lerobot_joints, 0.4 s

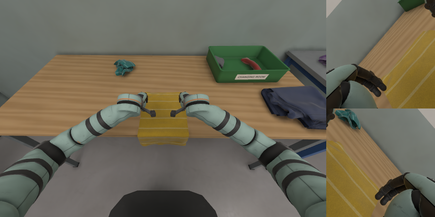R joints 46 32 -42 112 42 -101 87, 540 -93 77, 21 1 -98, 98 6 21, 33, tips 13 17 104, 18 62 105, 3 63 105. L joints 47 33 -43 112 43 -100 87, 540 90 75, 20 -1 -98, -98 8 -20, 35, tips 12 -16 104, 18 -63 106, 3 -63 105. Torso joints 224. Base. Head 0 43. Camera 152 0 541, 62 0 -78, 0 -100 0
{"right_j1.pos": 46.2, "right_j2.pos": 32.4, "right_j3.pos": -41.8, "right_j4.pos": 112.2, "right_j5.pos": 41.8, "right_j6.pos": -101.3, "right_j7.pos": 87.2, "right_grip.pos": 41, "right_thumb_x.pos": 12.7, "right_thumb_y.pos": 16.6, "right_thumb_z.pos": 104.0, "right_index_x.pos": 17.9, "right_index_y.pos": 62.3, "right_index_z.pos": 104.9, "right_middle_x.pos": 3.4, "right_middle_y.pos": 62.8, "right_middle_z.pos": 105.2, "left_j1.pos": 47.0, "left_j2.pos": 33.1, "left_j3.pos": -42.7, "left_j4.pos": 111.7, "left_j5.pos": 42.6, "left_j6.pos": -100.0, "left_j7.pos": 87.3, "left_grip.pos": 43, "left_thumb_x.pos": 11.9, "left_thumb_y.pos": -15.5, "left_thumb_z.pos": 104.3, "left_index_x.pos": 18.4, "left_index_y.pos": -63.1, "left_index_z.pos": 105.6, "left_middle_x.pos": 3.5, "left_middle_y.pos": -62.8, "left_middle_z.pos": 105.3, "t1.pos": 224.1, "forward.pos": 0.0, "left.pos": 0.0, "turn_left.pos": 0.0, "pan.pos": 0.0, "tilt.pos": 43.1}

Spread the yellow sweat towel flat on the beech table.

{"right_j1.pos": 54.5, "right_j2.pos": 29.6, "right_j3.pos": -40.1, "right_j4.pos": 93.4, "right_j5.pos": 47.9, "right_j6.pos": -93.6, "right_j7.pos": 78.3, "right_grip.pos": 42, "right_thumb_x.pos": 12.8, "right_thumb_y.pos": 16.1, "right_thumb_z.pos": 104.1, "right_index_x.pos": 17.9, "right_index_y.pos": 62.5, "right_index_z.pos": 104.9, "right_middle_x.pos": 3.4, "right_middle_y.pos": 62.8, "right_middle_z.pos": 106.0, "left_j1.pos": 55.4, "left_j2.pos": 29.9, "left_j3.pos": -41.3, "left_j4.pos": 92.6, "left_j5.pos": 48.8, "left_j6.pos": -92.8, "left_j7.pos": 78.3, "left_grip.pos": 43, "left_thumb_x.pos": 12.1, "left_thumb_y.pos": -15.8, "left_thumb_z.pos": 104.3, "left_index_x.pos": 17.6, "left_index_y.pos": -62.2, "left_index_z.pos": 105.7, "left_middle_x.pos": 3.5, "left_middle_y.pos": -62.9, "left_middle_z.pos": 105.3, "t1.pos": 223.8, "forward.pos": -0.2, "left.pos": 0.0, "turn_left.pos": 0.0, "pan.pos": -0.1, "tilt.pos": 43.1}
